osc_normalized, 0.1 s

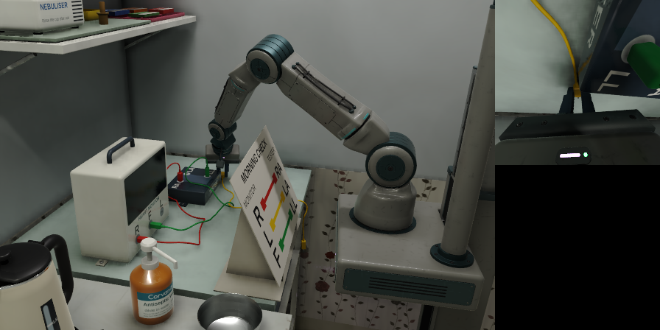R 561 -341 17, 11 -44 -89, 97 24 0, 13. Base. Camera 217 1084 645, 16 -91 -38, -98 -19 2

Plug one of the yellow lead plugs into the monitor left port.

[0.000, 0.000, 0.000, 0.000, 0.000, 0.000, 1.00, 0.000, 0.000, 0.000]
